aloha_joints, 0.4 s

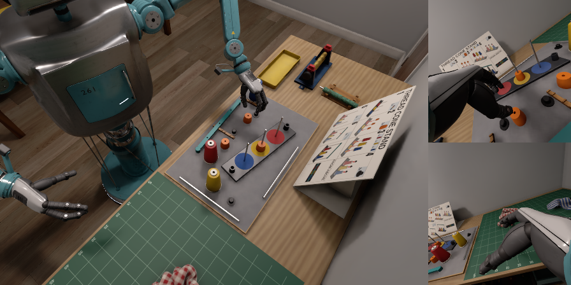R joints 5 64 2 132 75 -40 64, 448 -205 209, 10 86 -50, 99 -12 0, 96, tips 15 -12 123, 21 106 124, 4 106 125. L joints 20 108 -50 125 -7 -22 121, 434 441 101, 30 -14 -95, -94 -19 -27, 48, tips 15 -16 124, 21 -78 126, 4 -78 125. Torso joints 285. Base. Camera 878 -73 860, -44 33 -84, 59 81 1
[0.349, 1.879, -0.864, 2.177, -0.124, -0.388, 2.120, 0.50, 0.015, -0.016, 0.124, 0.021, -0.078, 0.126, 0.004, -0.078, 0.125, 0.083, 1.112, 0.030, 2.301, 1.307, -0.691, 1.123, 1.00, 0.015, -0.012, 0.123, 0.021, 0.106, 0.124, 0.004, 0.106, 0.125, 0.285, 0.000, 0.000, 0.000]

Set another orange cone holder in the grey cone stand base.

[0.531, 1.901, -1.083, 2.141, -0.118, -0.298, 2.384, 0.50, 0.015, -0.016, 0.124, 0.021, -0.078, 0.126, 0.004, -0.078, 0.125, 0.084, 1.112, 0.030, 2.301, 1.306, -0.691, 1.123, 1.00, 0.015, -0.012, 0.123, 0.021, 0.106, 0.124, 0.004, 0.106, 0.125, 0.285, 0.000, 0.000, 0.000]
